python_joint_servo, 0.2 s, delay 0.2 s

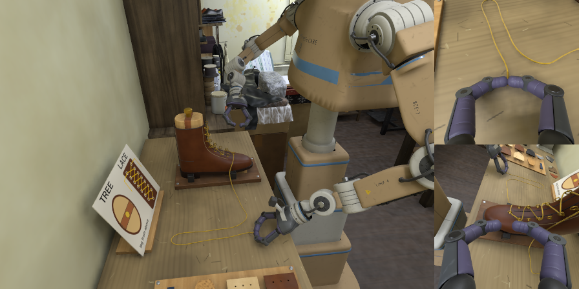R joints 43 47 -74 109 -35 -2 116, 316 -72 178, 9 80 -59, 96 9 26, 15, tips 0 -16 130, 0 16 131. L joints -14 43 -47 90 22 -12 130, 324 315 2, 76 -17 -63, -22 -98 0, 0, tips 0 9 129, 0 -5 130. Torso joints 667. Base. Camera 447 828 642, -4 -86 -51, -100 8 -5
right.servo_j([0.745, 0.820, -1.291, 1.911, -0.613, -0.030, 2.024])
right.gripper.move(0.015)
right.move_thumb(0.000, -0.016, 0.130)
right.move_index(0.000, 0.016, 0.131)
left.servo_j([-0.239, 0.748, -0.826, 1.567, 0.387, -0.201, 2.265])
left.gripper.move(0.000)
left.move_thumb(0.000, 0.009, 0.129)
left.move_index(0.000, -0.005, 0.130)
torso.move(0.667)
base.move(0.000, 0.000, 0.000)

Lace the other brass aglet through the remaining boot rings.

right.servo_j([0.813, 0.618, -1.351, 1.877, -0.686, -0.094, 1.983])
left.servo_j([-0.239, 0.747, -0.826, 1.563, 0.387, -0.199, 2.264])
left.move_thumb(0.000, 0.007, 0.128)
left.move_index(0.000, 0.001, 0.127)
